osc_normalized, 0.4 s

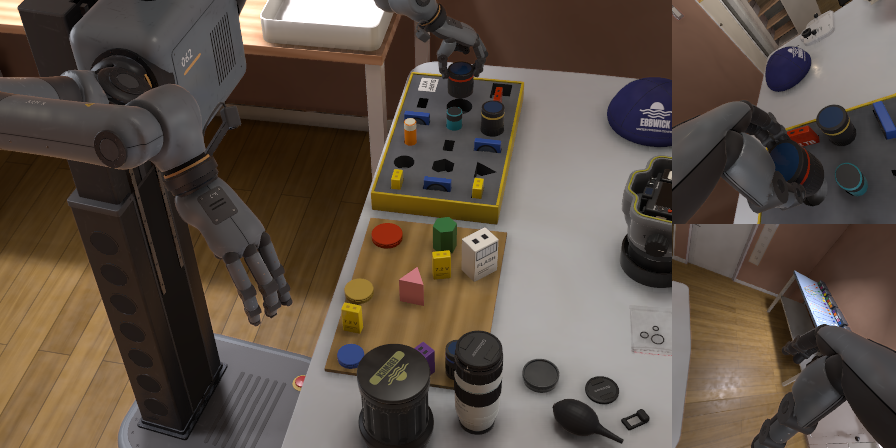R 421 -477 600, -1 0 -100, 87 -50 -1, 96, tips 17 -13 122, 29 106 123, 6 107 125, -18 107 121. L 396 603 161, 0 -1 -100, -87 -49 1, 50, tips 17 -13 123, 26 -79 124, 6 -79 124, -14 -42 56. Base. Camera 895 -1243 1517, -30 66 -69, 93 35 -7

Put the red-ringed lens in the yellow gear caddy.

[0.000, 0.000, 0.000, 0.000, 0.000, 0.000, -1.00, 0.000, 0.000, 0.000, 0.000, 0.000, 0.000, 0.000, 0.000, 0.000, 0.000, 0.000, 0.000, -0.044, 0.091, -0.236, -0.003, 0.002, 0.018, 0.28, 0.000, 0.000, 0.000, 0.000, 0.000, 0.000, 0.000, 0.000, 0.000, 0.000, 0.000, 0.000, 0.000, 0.000, 0.000]
